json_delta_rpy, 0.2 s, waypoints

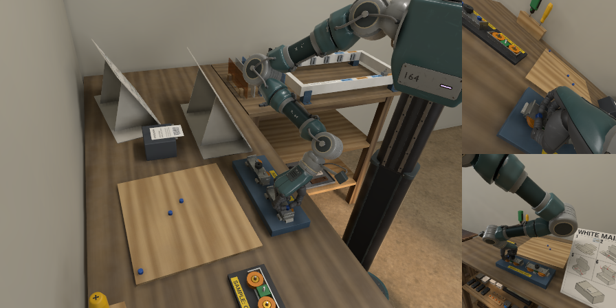R 319 -173 39, 1 1 -100, 87 -49 1, 2, tips 18 35 105, 19 58 106, 7 45 63, -10 43 56, -22 42 51. Base. Camera 968 118 754, -63 -49 -60, -64 77 4

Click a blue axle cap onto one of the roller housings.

{"arm": {"position": {"x": -4.6, "y": -3.9, "z": -12.8}, "rotation": {"roll": -0.5, "pitch": 1.0, "yaw": -0.1}, "grip": 0.00, "thumb": {"thumb_x": 3.9, "thumb_y": 25.5, "thumb_z": -15.7}, "index": {"index_x": 4.8, "index_y": -25.1, "index_z": -14.9}, "middle": {"middle_x": 0.0, "middle_y": 0.0, "middle_z": -0.6}, "ring": {"ring_x": -0.2, "ring_y": 0.2, "ring_z": 0.2}, "little": {"little_x": 0.4, "little_y": 0.0, "little_z": -0.1}}, "base": {"forward": 0.0, "left": -0.1, "turn_left": 0.0}}
